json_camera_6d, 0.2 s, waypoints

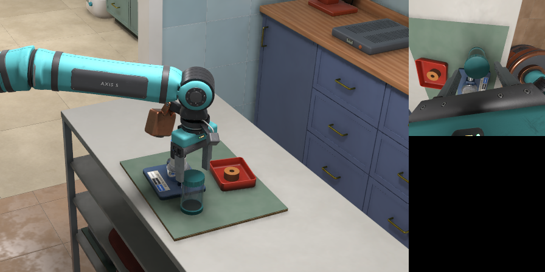R -28 85 1678, -4 87 49, -73 31 -61, 76. Camera 1024, 4 -87 -49
{"arm": {"position": [-0.028, 0.085, 1.678], "rotation": [0.687, 0.382, -0.618, -0.726, 0.312, -0.613], "gripper": 0.076}}

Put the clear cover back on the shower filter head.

{"arm": {"position": [-0.029, 0.106, 1.690], "rotation": [0.687, 0.382, -0.618, -0.725, 0.312, -0.613], "gripper": 0.076}}
